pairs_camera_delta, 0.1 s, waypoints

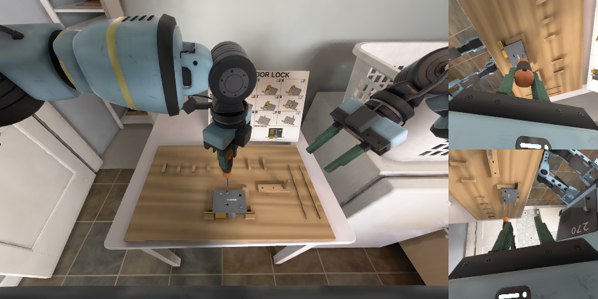R 212 18 349, -63 67 40, 35 70 -62, 46. L 10 21 399, 0 67 75, 56 -62 55, 32. Base. Head 0 48. Camera 1277, 0 -67 -74

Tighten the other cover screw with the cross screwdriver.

R: position x=+0 y=+0 z=+0 rotation rx=+0.1 ry=+0.0 rz=-0.5 | L: position x=-1 y=+2 z=+1 rotation rx=-0.1 ry=-11.7 rz=-12.9 grip=-13 | base forward=+0 left=+1 turn_left=+0.0 | head pan=+1.0 tilt=-0.1
